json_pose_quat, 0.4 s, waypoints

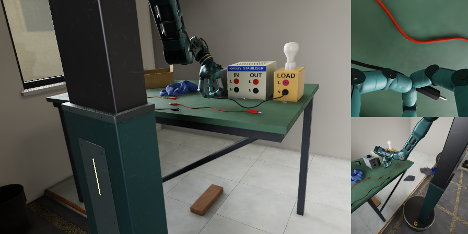R 491 117 37, 2 0 -100, -4 100 0, 0, tips 0 -6 132, 8 5 138, -8 5 139. Base. Camera -436 -523 305, 70 65 -30, 66 -74 -8
{"arm": {"position": [0.491, 0.117, 0.037], "rotation": [0.010, -0.022, 1.000, 0.000], "gripper": 0.000, "thumb": [0.000, -0.006, 0.132], "index": [0.008, 0.005, 0.138], "middle": [-0.008, 0.005, 0.139]}, "base": [0.000, 0.000, 0.000]}

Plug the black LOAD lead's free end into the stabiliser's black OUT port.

{"arm": {"position": [0.539, 0.076, 0.046], "rotation": [0.065, 0.187, 0.978, 0.060], "gripper": 0.012, "thumb": [0.000, 0.003, 0.125], "index": [-0.018, -0.010, 0.113], "middle": [0.018, -0.010, 0.113]}}
